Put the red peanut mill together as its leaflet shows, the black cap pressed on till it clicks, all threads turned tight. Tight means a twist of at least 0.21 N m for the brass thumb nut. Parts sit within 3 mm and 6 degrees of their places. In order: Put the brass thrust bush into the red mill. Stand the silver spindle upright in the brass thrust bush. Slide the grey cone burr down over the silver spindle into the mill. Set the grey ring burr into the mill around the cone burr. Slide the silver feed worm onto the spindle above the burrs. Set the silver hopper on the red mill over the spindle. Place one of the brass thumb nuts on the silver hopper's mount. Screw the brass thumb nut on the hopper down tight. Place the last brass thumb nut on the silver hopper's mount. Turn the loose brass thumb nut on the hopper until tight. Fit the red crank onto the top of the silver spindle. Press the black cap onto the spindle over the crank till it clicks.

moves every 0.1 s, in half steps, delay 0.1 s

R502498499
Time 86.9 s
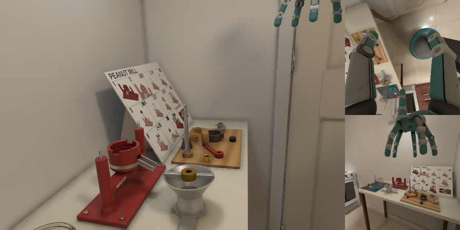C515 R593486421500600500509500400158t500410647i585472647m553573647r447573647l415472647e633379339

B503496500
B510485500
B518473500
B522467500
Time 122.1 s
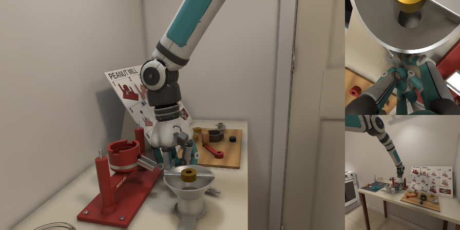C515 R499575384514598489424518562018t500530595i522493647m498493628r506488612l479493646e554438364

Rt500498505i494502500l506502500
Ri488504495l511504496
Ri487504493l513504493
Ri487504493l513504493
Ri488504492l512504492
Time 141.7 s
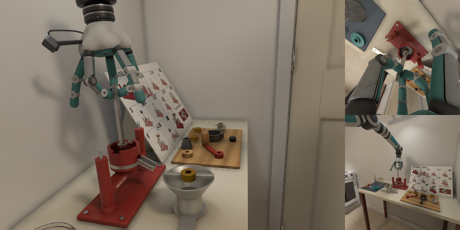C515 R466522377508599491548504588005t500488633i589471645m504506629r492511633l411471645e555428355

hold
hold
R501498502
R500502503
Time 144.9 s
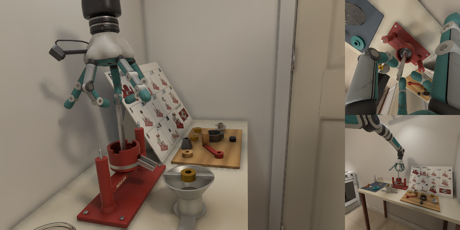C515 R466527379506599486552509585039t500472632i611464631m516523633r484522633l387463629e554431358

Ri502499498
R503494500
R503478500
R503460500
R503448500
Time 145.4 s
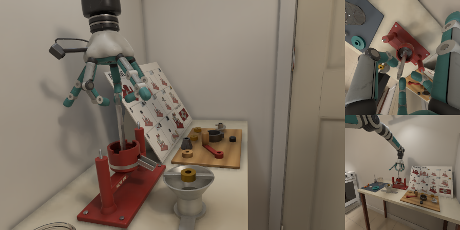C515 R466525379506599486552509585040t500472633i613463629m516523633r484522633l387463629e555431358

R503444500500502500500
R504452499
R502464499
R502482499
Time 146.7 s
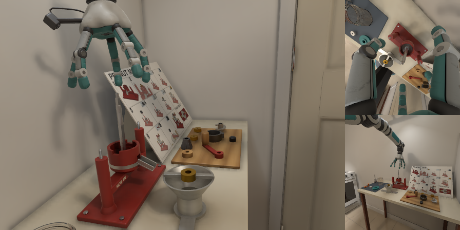C515 R466512379506599486553509585139t500421649i591470644m545562649r455563650l409470644e557425357

hold
Rl502501500
R504496502t500505500i497501500m500499499r500500499l503501500
R515488514t500510500i494502500m497496500r503496500l505502500
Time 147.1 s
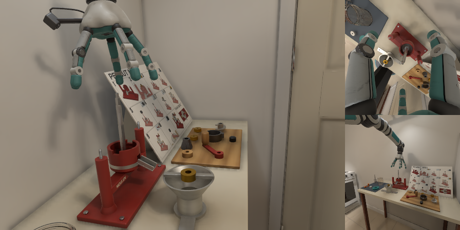C515 R466512379506599486553509585158t500410647i586472647m553573647r448572647l415472647e557425357

R528482532500498500500t500512500i492502500m495493500r505493500l507502500
R544488554501496502500t500509500i491503500m494492500r506492500l509503500
R556500571503496503500t500506500i490503500m494492500r506492500l510503500
R561510577504494502500t500505500i490503500m494492500r506492500l510503500
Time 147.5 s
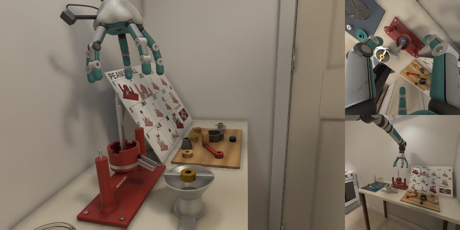C515 R473510388505599486551509586140t500424647i576475647m546564647r454564647l424475647e560421359

R561518577505492503500t500504499i490503499m494492499r506492499l510503499
R560526575505492503500t500505500i490503500m494491500r506492500l510503500
R559532574505492503500t500506500i489503500m494491500r506491500l510503500
R556538571507490505500t500507500i489504500m494491500r506491500l510504500
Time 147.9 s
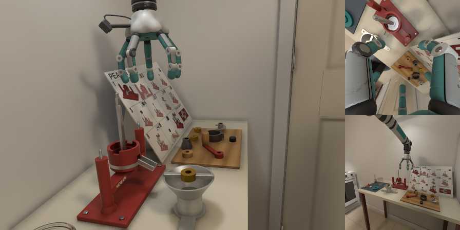C515 R486516405504599490546507589119t500430647i563479647m539554647r461554647l436479647e567415366

R553544568508490503500t500507500i489504500m493491500r507491500l511504500
R552552563507492502500t500508500i489504500m493491500r507491500l511504500
R548560559507492502500t500508500i489504500m493491500r507491500l511503500
R543570553507492502500t500508500i489504500m493490500r507490500l511503500
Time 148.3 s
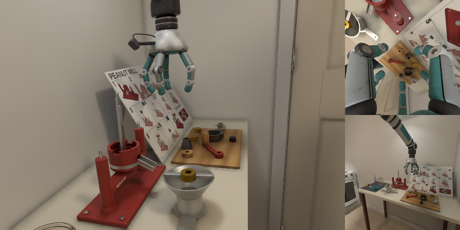C515 R496525419502600494540504592099t500438647i552483647m532545647r468545647l447483647e571415372

R537576545505492503500t500508500i489504500m493490500r507490500l511504500
R529580533505494503500t500509500i489503500m493490500r507490500l511504500
R521578521505496503500t500510500i488503500m493491500r507490500l511504500
R512560511t500511500i488503500m493491500r507491500l511504500
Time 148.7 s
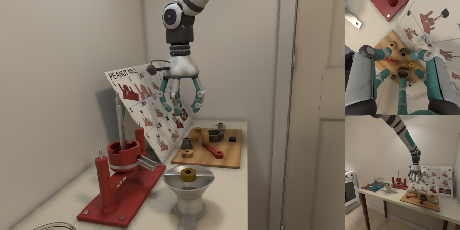C515 R504542429500600498535502594073t500448647i539488647m524533647r476533647l460487647e571422379

R505536503501498502500t500511500i495502500m497495500r503495500l507502500
R502520499t500511500i495502500m497495500r503495500l506502500
R503514497t500511500m498497500l504501500
R503508497t500503499i498501499m498498499r502498499l503501499
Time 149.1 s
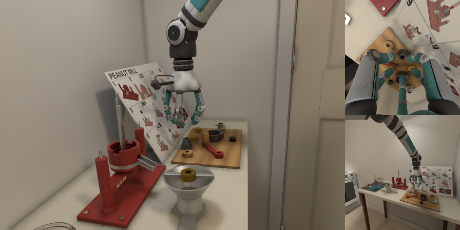C515 R505552431499600499533501594051t500462647i530490647m519525647r482525647l470491647e569427381

Rt500508496i487504494m491488494r509489494l514504494
Rt500502500i499500500m499499500r501500500l501500500
R502496499t500503501r499502501
hold
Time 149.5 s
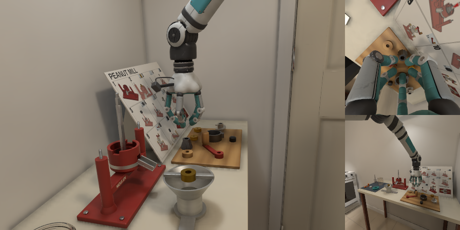C515 R506554431499600500533501594033t500471645i521493644m513518644r487518644l479493644e569428382

Rt500504499i495502498m497496498r503495498l505502498
Rt500501500i501500500m501501500r499501500l499500500
hold
R502496496
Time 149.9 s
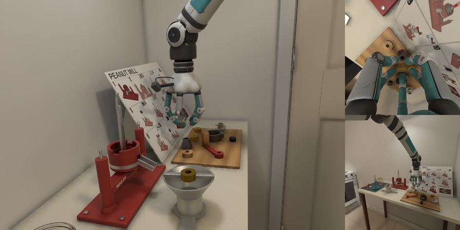C515 R505554431499600500533501594034t500473646i523493645m514519645r486519645l477493645e569428382

hold
hold
hold
R502522499
R502546499502500499500
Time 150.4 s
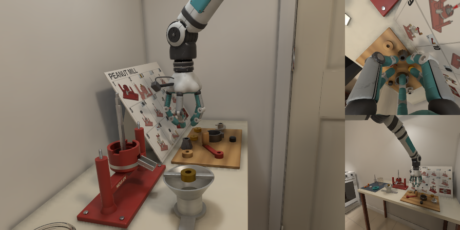C515 R505553431499600500533501594040t500472646i526492646m516522646r484523646l474492646e569427381

R502556499
R502548499
R503538497
R502524499
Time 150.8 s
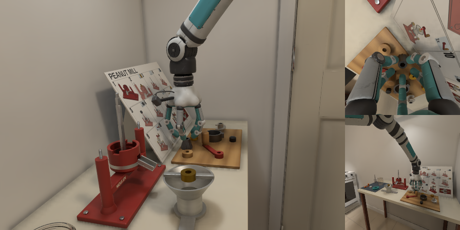C515 R505565431500600500533500594040t500472646i526492646m516522646r484523646l474492646e566435383

R502512499
hold
hold
hold
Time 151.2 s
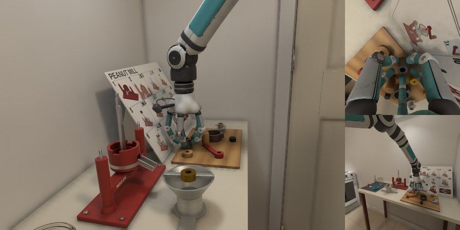C515 R505568431500600500533500594040t500472646i526492646m516522646r484523646l474492646e566438384

Rt500503500i498501500m498498500r501498500l503501500
Rt500504500i496501500m497497500r502497500l504501500
Rt500505500m497496500l504501500
Rt500504500i496501500m497496500r502497500l504501500
Rt500504500i496501500m497496500r502497500l504501500
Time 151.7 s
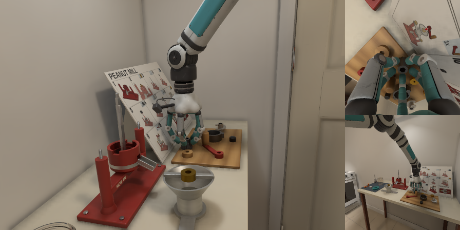C515 R505568431500600500533500594032t500476646i523492646m514519646r485520646l477493646e566438384

Rt500504500i496501500m497496500r502497500l504501500
Rt500504500i496501500m497496500r502497500l505502500
Rt500504500i496502500m497496500r502497500l505502500
Rt500505500i496502500m498498500r502497500l505502500
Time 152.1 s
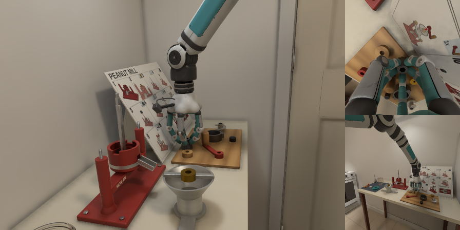C515 R505568431500600500533500594024t500480646i519494646m511516647r487517646l481494647e566438384

Rt500499500i498501500m500500499r503497500l500500499
Ri500500499r503496500l500500499
Rt500504498i495501497m497494497r502497498l506501497
Rt500509496i490503495m494490495r504494495l511503495
Rt500511495i486505493m491488493r507491493l515505493
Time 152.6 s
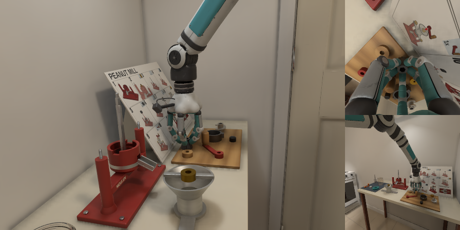C515 R505568431500600500533500594021t500481647i518494647m511515647r489515647l483494647e566438384

R500480497m491488493
R498452494
R491426484500498500500
R481410469500492500500
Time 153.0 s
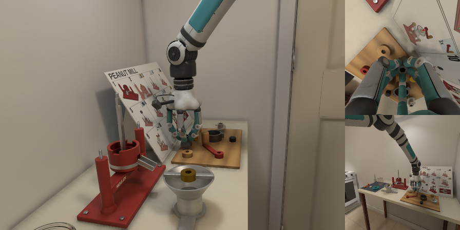C515 R505564430500600500533500594019t500483646i517495646m510515647r490514646l484495647e566435383

R471406454500486500500
R464408446500484500500
R461414443500482500500
R462418441499478498500
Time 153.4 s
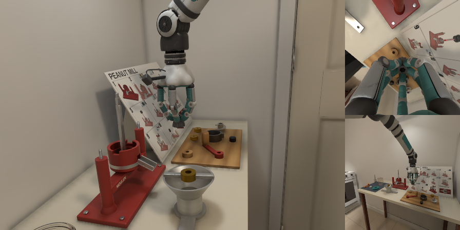C515 R499545422500600500525500597019t500483646i517495646m510514647r490514646l484495647e568422375

R459422438499478498500
R456424435500478500500
R455426433500478500500
R455428433498478501500
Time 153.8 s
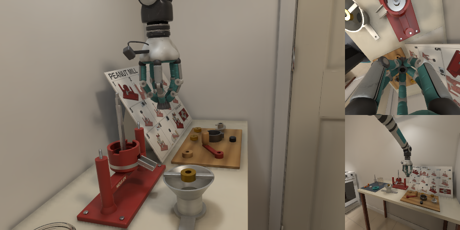C515 R489528408500600500508500600019t500483646i517495646m510514647r490514646l484495647e568414366

R454432432498480501500
R451436429500482500500
R448444426500484500500i488505494m491488492r506492495l514505492
R450454427500486500500
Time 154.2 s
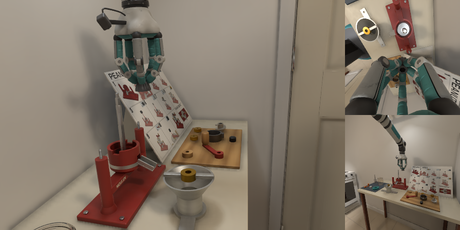C515 R478513393500600500492500600019t500483646i517495646m510514647r490514646l484495647e566411358

R459470438500492500500
R473486457
R486496478
R496496493498500501500
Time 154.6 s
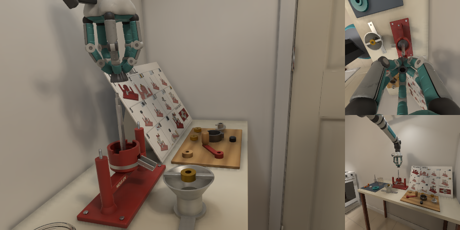C515 R469506379500600501486499599019t500483646i517495647m510515647r489515646l484495647e563413352

hold
hold
hold
hold
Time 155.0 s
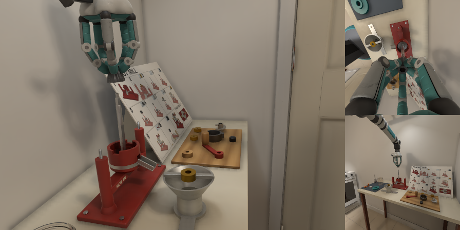C515 R468506378500600500486500599019t500483646i517495647m510515647r489515646l484495647e562414351

hold
R501500502
hold
R503498500t500509496i488505493r506493496l515505492
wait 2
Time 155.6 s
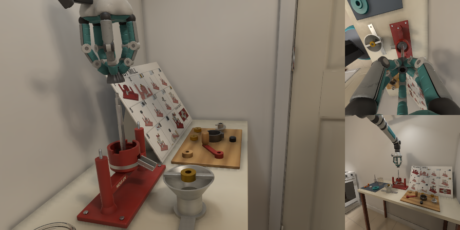C515 R468507378500600500486500599019t500483646i517495647m510515647r489515646l484496647e562414352

R504514499501498502500
R504530499500496503500m491487491r507492495l515505491
R504530499
R503524500
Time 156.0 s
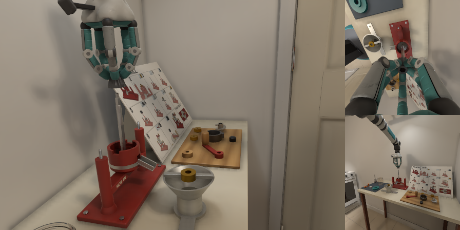C515 R468510378499600500484500599019t500483647i516495646m509515647r489515646l484496647e562414352

R503530500
R502540499
R502550499
R503556500
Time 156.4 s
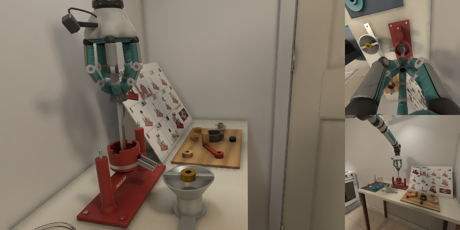C515 R468518378499600500484500599019t500483647i517495646m510515647r490515646l484496647e560417352

R501548502
R503538500
R503528500
R503524500
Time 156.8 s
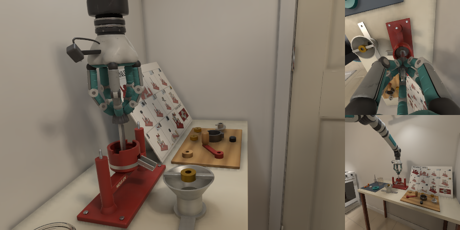C515 R468529378499600500484500599019t500483647i517495646m510515647r490515646l484496647e558422353

R502528499
R502536499
R502540499
R503532500
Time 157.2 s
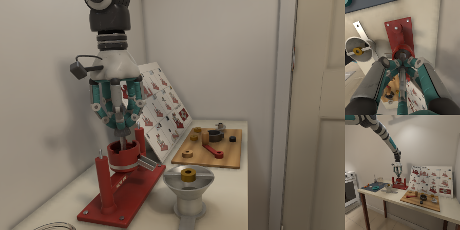C515 R468535378499600500484500599019t500483647i517495646m510515647r490515646l484496647e556426354

R503518500
hold
R503498500
hold
